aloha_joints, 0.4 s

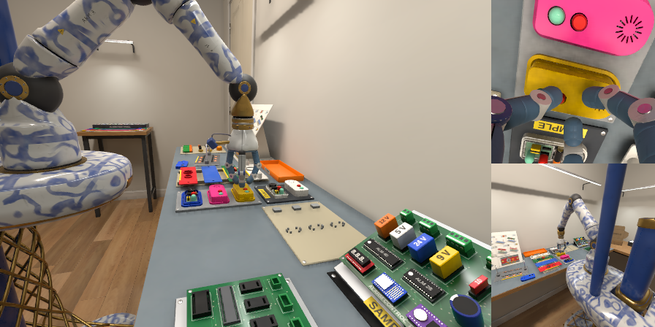R joints -3 39 -6 101 5 40 -81, 537 -16 52, 1 0 -100, 25 97 0, 23, tips 0 -19 146, 15 9 147, -19 11 147. Torso joints 577. Base. Camera 401 -608 265, 23 94 -26, 97 -23 2
[-0.046, 0.676, -0.102, 1.768, 0.095, 0.695, -1.420, 0.16, 0.000, -0.019, 0.146, 0.015, 0.009, 0.147, -0.019, 0.011, 0.147, 0.577, 0.000, 0.000, 0.000]

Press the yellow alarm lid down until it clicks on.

[-0.071, 0.675, -0.118, 1.770, 0.110, 0.696, -1.352, 0.05, 0.000, -0.011, 0.147, 0.007, 0.004, 0.146, -0.011, 0.007, 0.147, 0.577, 0.000, 0.000, 0.000]
